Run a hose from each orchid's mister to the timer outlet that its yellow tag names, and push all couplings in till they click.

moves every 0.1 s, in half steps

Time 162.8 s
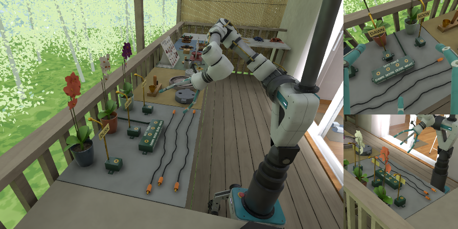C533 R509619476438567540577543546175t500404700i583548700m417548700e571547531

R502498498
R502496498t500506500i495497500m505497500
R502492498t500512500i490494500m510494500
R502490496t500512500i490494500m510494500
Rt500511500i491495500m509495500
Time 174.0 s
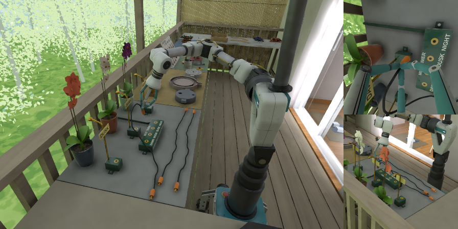C533 R463650494461592493573526437002t500493700i505502697m492506700e558579558

R461542450469522529500t500512495i493497497m515490493
R472544465478516522500t500510496i496498498m512492495
R483540476487510513500
R493532487
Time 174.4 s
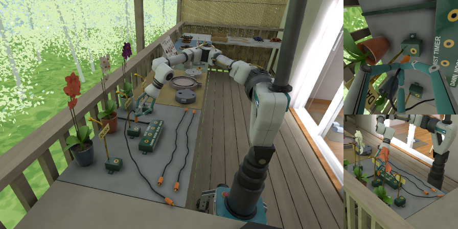C533 R455658486445582484559525423002t500493700i505502697m492506700e558585559

R499520492496502504500i496498499
R502510498498500502500
hold
hold
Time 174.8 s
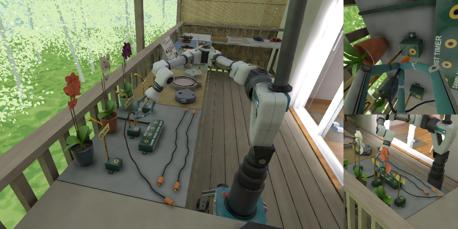C533 R455661485443581483558525422002t500493700i505502697m492506700e558587559

hold
hold
R508510499
R512520499
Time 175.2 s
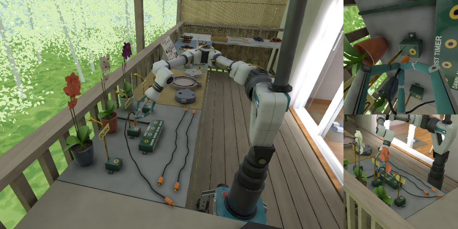C533 R455661485443581483558525423002t500493700i505502697m492506700e558587559

R512526501e504508504
R508520499
R502514496
R499510492
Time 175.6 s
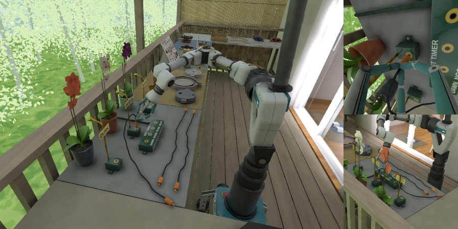C533 R456666485443581483558525423002t500493700i505502697m492506700e558588560

R495508492
R495506492502500498500
R493504495505500487500
R490506497509500473500
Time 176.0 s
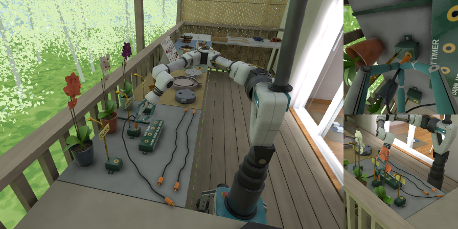C533 R455667485445582484559524423002t500493700i505502697m492506700e556589558

R488508499512500461500i496498498m513491495
R488510497515500452500t500512496i494497498m515490494
R491512495513500454500t500514495i492496497m517489493
R495514494512500463500t500516494i490495496m519487491
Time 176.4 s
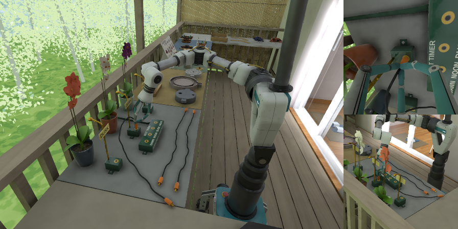C533 R454669485467594490564515424001t500493700i504502697m492506700e545586548

R500512496508500477500t500517493i488493495m521486490
Rt500518492i486492494m523485489
hold
hold
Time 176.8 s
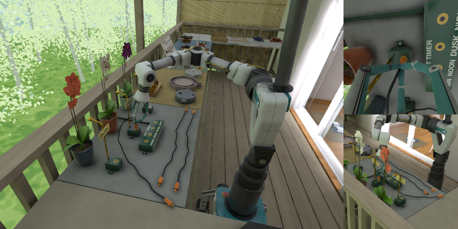C533 R454669484476597493565511424001t500493699i504502696m492506700e541586544

hold
hold
R506516503t500523491i481490491m528482486
R507522505t500535483i466481480m543474474
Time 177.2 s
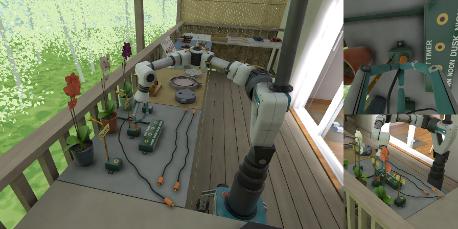C533 R454669485476597493565511425001t500494699i504502696m492506700e541586544

R507526505t500542476i458476471m551469464
R506530503t500543476m552469463
R506534501
R504536502t500538481i463478477m546471470
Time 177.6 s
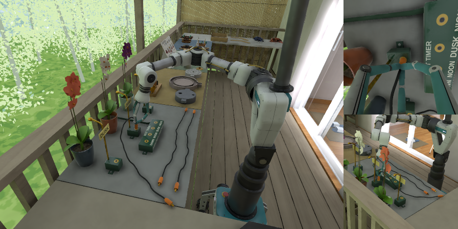C533 R455670485475597493565511425000t500495698i504503696m495506699e542587545

R504540504502500496500t500538480i462477475m545471469
R506538503t500539479i461477474m546470468
R508540503t500540479i460477474m547470467
R508538503t500541478i459476473m548469466
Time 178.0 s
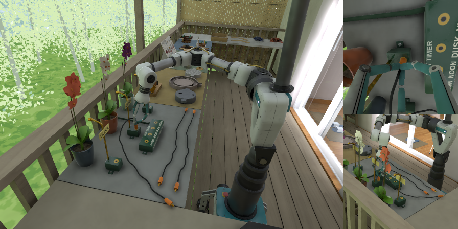C533 R454671485475596492565511424000t500494698i503502695m494506699e542588545

R508528503t500542477i458476472m549469465
R506516503
R506506503
R504498502502500498500
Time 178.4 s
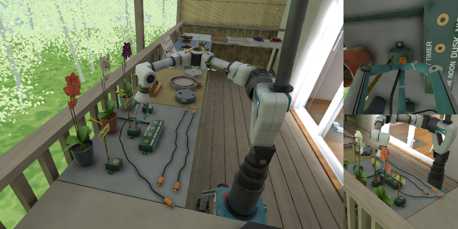C533 R454670485476597492565510424000t500494698i503502696m495506698e542587544

R506496501501500506500
R508496503497500514500
R508496503497500514500m549469465
Rt500537481i464478477m544472471
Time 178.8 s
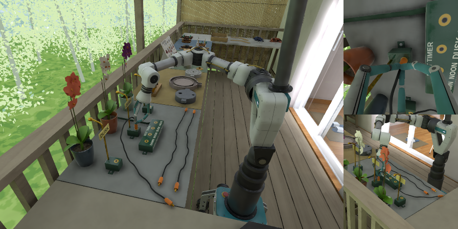C533 R455670485470595491564513424000t500495698i503502696m495506699e544587548

Rt500535482i466480479m542473473
R504496498t500536482i465479478m543472472
Rt500537481i463478477m544472471
Rt500538480i462478476m545471470
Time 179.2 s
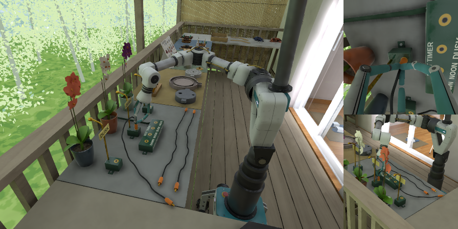C533 R455670485469595491564514424000t500494699i503502696m495506699e545587548

Rt500539479i461477474m546470468
Rt500540478i460477473m547470467
hold
Rt500528486i472483484m534477479
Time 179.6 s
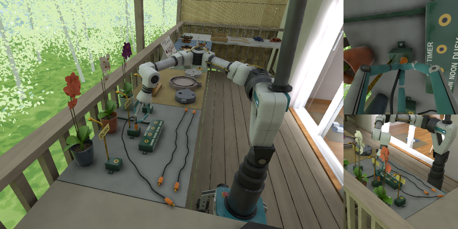C533 R455670485469595491564514424000t500494699i503502696m495506699e545587548

Rt500503496i497498497m507493494
Rt500485500i515508503m487504500
Rt500482501i519511504m484506501
Rt500482503i519511505m483507502
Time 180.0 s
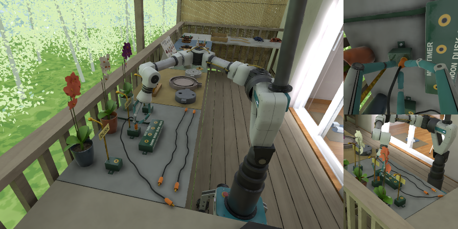C533 R455670485469595491564514424029t500478699i518510699m482510699e545587548

Rt500494501i507504501m493504501
Rt500501500i500501500m499501500
Rt500502500i498499500m502499500
R504496498
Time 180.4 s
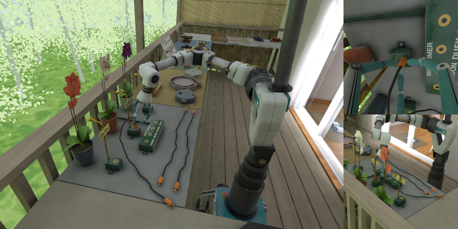C533 R455670485469595491564514424036t500476699i521512699m478512699e545587548

R508490499
R519474504e513484511
R531454507
R548434515502498498500
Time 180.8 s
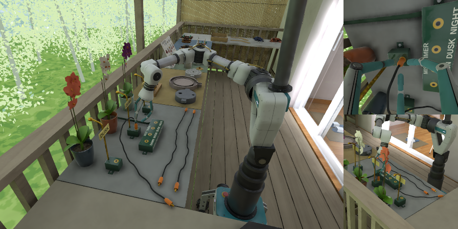C533 R458665487469595491564514424034t500476700i520512700m479512699e547584550

R565420523505494493500
R574420538512488485500
R582426550520480478500
R583440562527474469500
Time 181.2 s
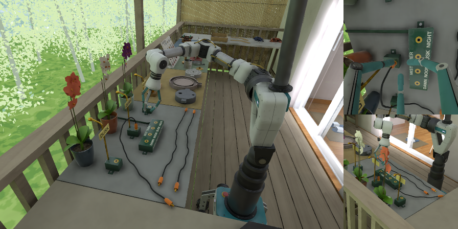C533 R472652494478598497571514431034t500476700i520512700m479512699e554577554

R586454569530468463500
R586470575534466458500
R589484577536464456500e505472493
R591500579536464456500
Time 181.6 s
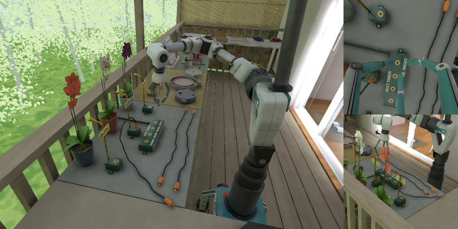C533 R488647509501599514586506450034t500476700i520512700m479512699e556572555

R593510579536464458500
R593520579536466458500
R593526579536466460500
R590536575534466460500
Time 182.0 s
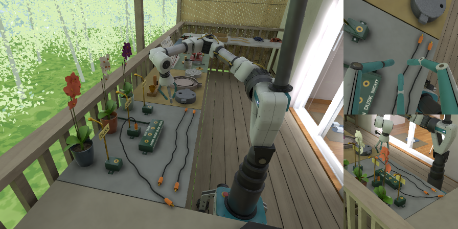C533 R506651525519591537595493469034t500476700i520512700m479512699e558570556

R588546573534468460500
R586556571532470462500
R582562568530470465500e501520508
R575566562529472467500e494522503
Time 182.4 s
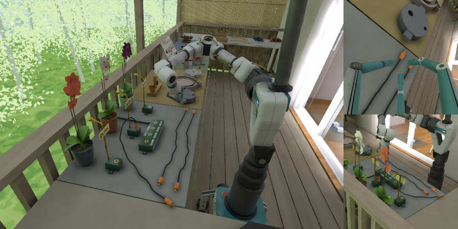C533 R521660539529576558596475485034t500476700i520512700m479512699e559573557

R566568557525476471500
R551572547520480476500
R538574536514484482500
R525572526511490489500
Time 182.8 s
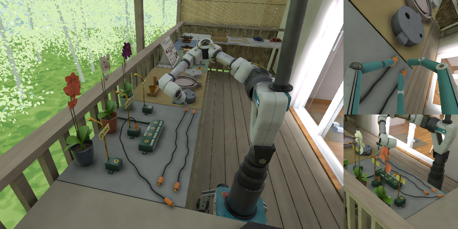C533 R530672549531565570593463492034t500476700i520512700m479512699e557579557

R516564518507494493500
R509546511504496496500
R505530508502496498500
R502514502
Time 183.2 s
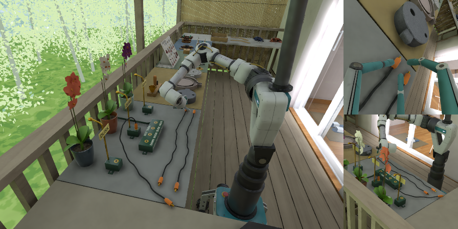C533 R531680551531562572592461494034t500476700i520512700m479512699e554584556

hold
R502500498
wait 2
R504504498500498500500t500503500i497499500m502499500
R504514498500494500500t500505500i496498500m504498500
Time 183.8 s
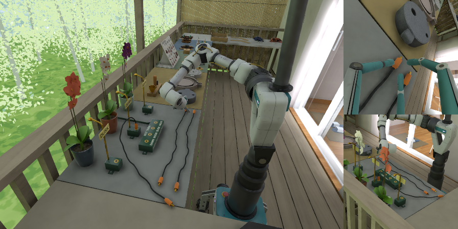C533 R531681551531562572592461494034t500476700i520512700m480512699e554585556

R508526497500488500500t500505500i496498500
R508532497500484500500t500503499i497498499
R508532497500486500500t500508497i491494497m509495497
R506526497500488500500t500503500i497498500m504498500
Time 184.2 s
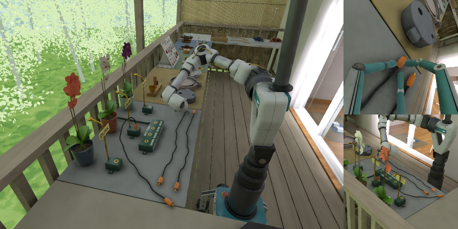C533 R532686551526562574592460501024t500482699i515509699m483510699e553587556

R504516498t500502501i498499501
R504510498t500501502i499500502m501500502
R502506498t500504501i497498501m503498501
R502506498t500504500i500499500m504498500
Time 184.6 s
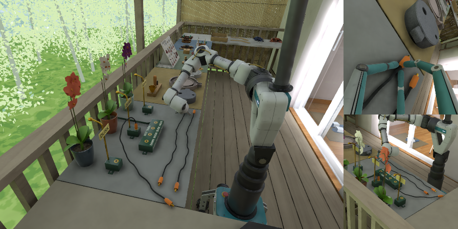C533 R532689551523562575592460504013t500488699i512507700m489507700e553588556

R502506498500500500500t500505500i500500499m504497500
Rt500505500m504497500
Rm504497500
Rt500505500i500499500m505496500
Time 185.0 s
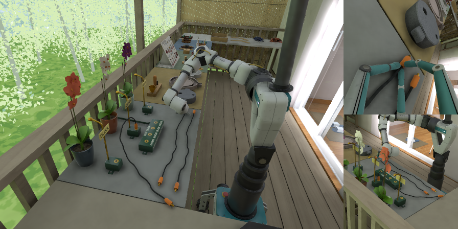C533 R532689551523561576592461504009t500492700i513508699m492506700e552589555

R504502500t500506499m501498499
R504498500t500505498i495497498m506495497
R504494502t500511495i487492495m514489493
R504486500t500508497i490494497m511491496
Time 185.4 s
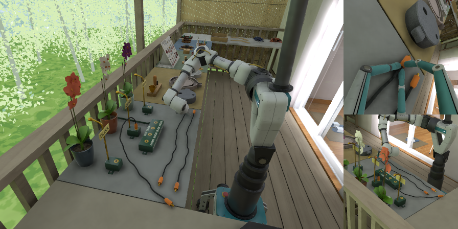C533 R532689551523561575592460504008t500494700i512507699m492507700e553589556

R504476500m511491496
R502468498m512491495e509476505
R502458498m511491496
R500452498
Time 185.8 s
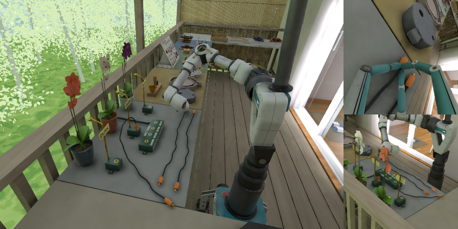C533 R532685551523562575592461505003t500494700i506503697m492507700e554585556

R502446498
R504446498m511491495
R502460498
R502478498
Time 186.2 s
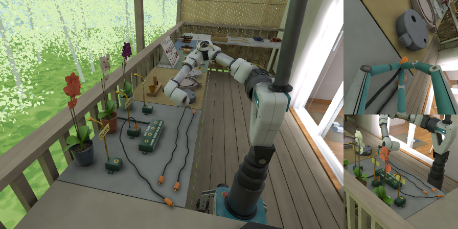C533 R532676551523562575592461505003t500493700i506503697m492507700e557580558

hold
hold
hold
R496488498498504504500
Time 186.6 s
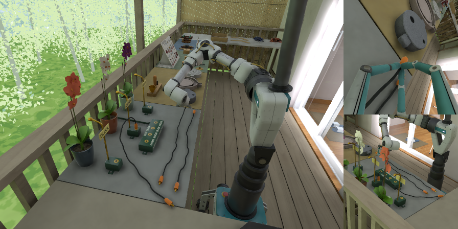C533 R532675551523562575592460504003t500493700i506503697m492507700e557580558

R488478499495508509500
R474458501488516515500
R464440502482524522500
R452420503475532529500
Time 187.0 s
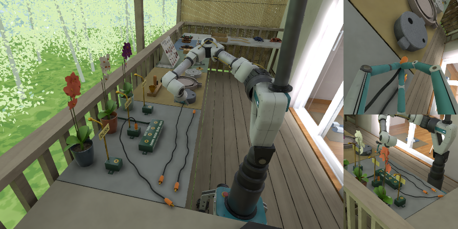C533 R528669551524570568595470497003t500493700i506503697m492507700e562577560

R444408504471538533500
R440404504470540535500
R438408507470540535500e552476521
R436422505470540535500
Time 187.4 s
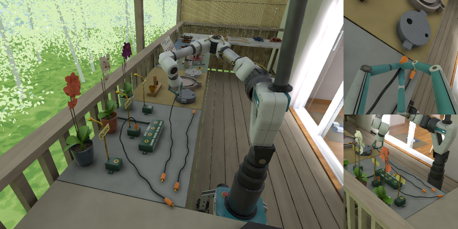C533 R517654551522585547597488477003t500493700i506503697m492507700e572573565

R434438505470542537500
R430460505470542537500
R428476506470542537500
R426488506470540537500
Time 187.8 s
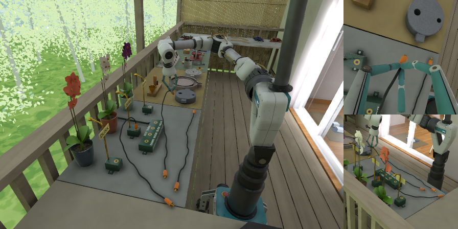C533 R503648551511596525589502454003t500493700i506503697m492507700e577573567

R426492504468540538500
R426496506468542538500
R428498504468542538500
R428502504470542537500
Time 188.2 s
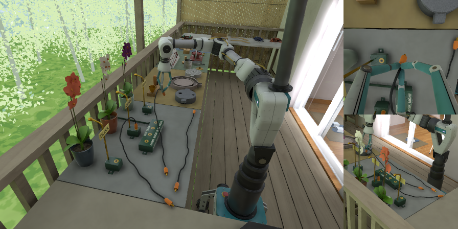C533 R489648551493600506573509432003t500493700i506503697m492507700e580577570

R432508503470540537500
R434516503470540537500
R438524503470538537500e526532515
R446534502473536533500e526530513
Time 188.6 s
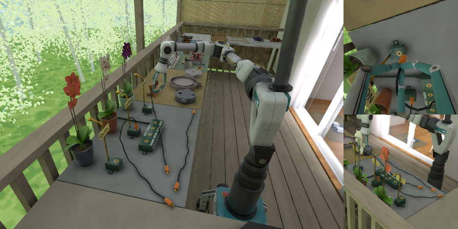C533 R477651551474596493555509417003t500493700i506503697m492507700e584583572

R456540499479530526500e519530510
R470542497484520520500
R479538496489512513500
R492528497
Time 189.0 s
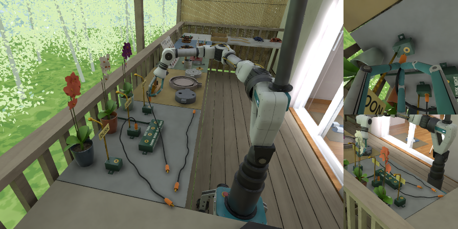C533 R469659551460591487541505409003t500493700i506503697m492507700e586587574

R498520496
R502510498500502502500
hold
hold
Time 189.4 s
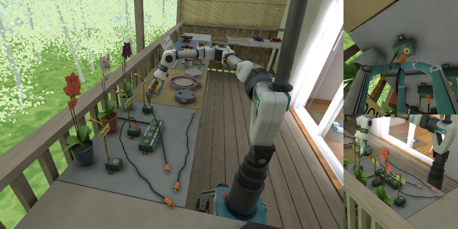C533 R469661551459590488540506408003t500493700i506503697m492507700e587588574

hold
R502498500494500501500
R502498502488500501500
R504498504484500502500
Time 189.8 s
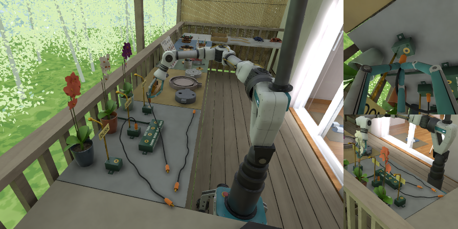C533 R469661551458589484539502408003t500493700i506503697m492507700e587589574

R504498504482500502500
R502498502
hold
hold
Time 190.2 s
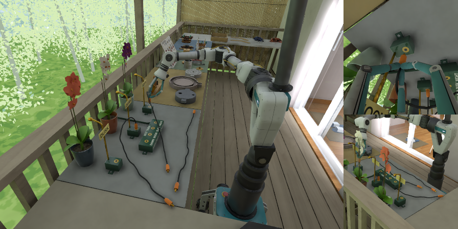C533 R469661551458588478540496408003t500493700i506503697m492507700e589591575

hold
R506508501
R510518503
R510522503
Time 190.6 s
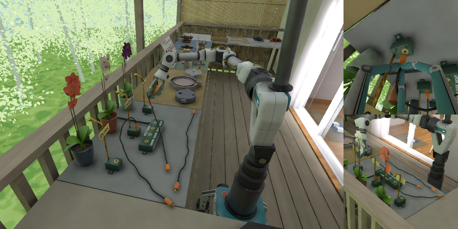C533 R470664552458588478540496408003t500493700i506503697m492507700e589592575

R506516499
R502512496
R497510494
R497508492
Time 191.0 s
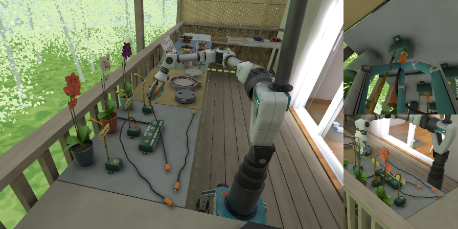C533 R470666552458588478540496408003t500493700i506503697m492507700e589593575

R495506492500500498500
R495504494503500492500
R495504494508500483500
R495506494514500476500
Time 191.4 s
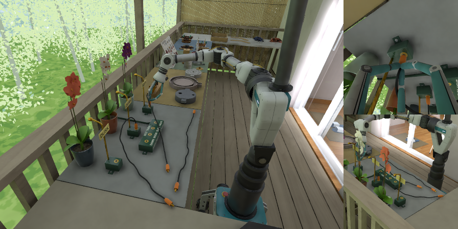C533 R469668551463591480539496408002t500493700i505503697m492507700e586592574

R495508494515500472500
R497512494513500474500
R500512496512500479500
R502510498508500485500
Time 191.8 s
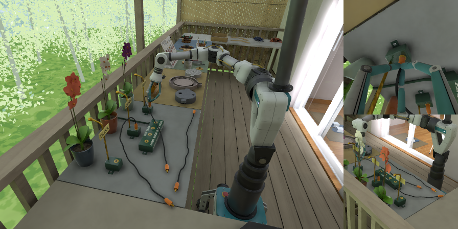C533 R469669551476596487539497408002t500494700i505503697m493507700e576589570

Rt500509497
hold
hold
hold
